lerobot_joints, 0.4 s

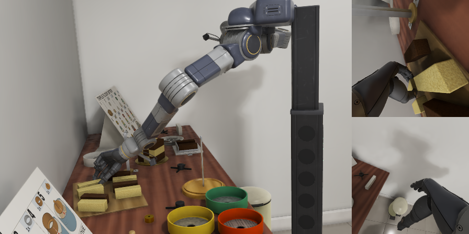R joints 97 93 -71 133 67 -106 104, 319 -405 346, 12 5 -99, 29 -96 -2, 96, tips 15 -12 123, 21 106 124, 4 106 125, -13 107 122, -28 104 102. L joints 55 66 -128 71 -15 -33 48, 589 379 33, 41 65 -64, -80 59 8, 26, tips 15 -25 124, 24 -66 125, 7 -66 125, -10 -40 65, -21 -39 59. Torso joints 669. Base. Camera -161 1474 515, 36 -91 -20, -93 -35 -7
{"right_j1.pos": 97.3, "right_j2.pos": 92.7, "right_j3.pos": -71.5, "right_j4.pos": 132.8, "right_j5.pos": 67.1, "right_j6.pos": -105.7, "right_j7.pos": 103.9, "right_grip.pos": 100, "right_thumb_x.pos": 14.9, "right_thumb_y.pos": -12.1, "right_thumb_z.pos": 123.1, "right_index_x.pos": 21.1, "right_index_y.pos": 105.6, "right_index_z.pos": 124.2, "right_middle_x.pos": 3.9, "right_middle_y.pos": 106.3, "right_middle_z.pos": 125.3, "right_ring_x.pos": -12.6, "right_ring_y.pos": 106.7, "right_ring_z.pos": 121.6, "right_little_x.pos": -28.2, "right_little_y.pos": 104.4, "right_little_z.pos": 102.2, "left_j1.pos": 55.3, "left_j2.pos": 66.4, "left_j3.pos": -127.5, "left_j4.pos": 71.0, "left_j5.pos": -14.7, "left_j6.pos": -33.0, "left_j7.pos": 47.9, "left_grip.pos": 27, "left_thumb_x.pos": 14.8, "left_thumb_y.pos": -25.3, "left_thumb_z.pos": 124.4, "left_index_x.pos": 23.5, "left_index_y.pos": -65.9, "left_index_z.pos": 125.5, "left_middle_x.pos": 6.5, "left_middle_y.pos": -66.4, "left_middle_z.pos": 125.1, "left_ring_x.pos": -9.8, "left_ring_y.pos": -40.1, "left_ring_z.pos": 65.2, "left_little_x.pos": -21.2, "left_little_y.pos": -39.0, "left_little_z.pos": 59.1, "t1.pos": 668.5, "forward.pos": 0.0, "left.pos": 0.0, "turn_left.pos": 0.0}

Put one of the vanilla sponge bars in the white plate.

{"right_j1.pos": 97.4, "right_j2.pos": 92.7, "right_j3.pos": -71.4, "right_j4.pos": 132.8, "right_j5.pos": 67.2, "right_j6.pos": -105.7, "right_j7.pos": 103.9, "right_grip.pos": 100, "right_thumb_x.pos": 14.9, "right_thumb_y.pos": -12.0, "right_thumb_z.pos": 123.1, "right_index_x.pos": 21.1, "right_index_y.pos": 105.6, "right_index_z.pos": 124.3, "right_middle_x.pos": 3.9, "right_middle_y.pos": 106.3, "right_middle_z.pos": 125.3, "right_ring_x.pos": -12.6, "right_ring_y.pos": 106.7, "right_ring_z.pos": 121.6, "right_little_x.pos": -28.2, "right_little_y.pos": 104.3, "right_little_z.pos": 102.2, "left_j1.pos": 56.6, "left_j2.pos": 68.6, "left_j3.pos": -128.0, "left_j4.pos": 75.2, "left_j5.pos": -12.6, "left_j6.pos": -34.9, "left_j7.pos": 46.5, "left_grip.pos": 10, "left_thumb_x.pos": 15.7, "left_thumb_y.pos": -32.5, "left_thumb_z.pos": 122.9, "left_index_x.pos": 23.1, "left_index_y.pos": -62.2, "left_index_z.pos": 124.9, "left_middle_x.pos": 5.7, "left_middle_y.pos": -65.2, "left_middle_z.pos": 124.8, "left_ring_x.pos": -9.7, "left_ring_y.pos": -40.1, "left_ring_z.pos": 60.7, "left_little_x.pos": -20.8, "left_little_y.pos": -39.0, "left_little_z.pos": 55.0, "t1.pos": 668.6, "forward.pos": -0.1, "left.pos": 0.1, "turn_left.pos": 0.0}
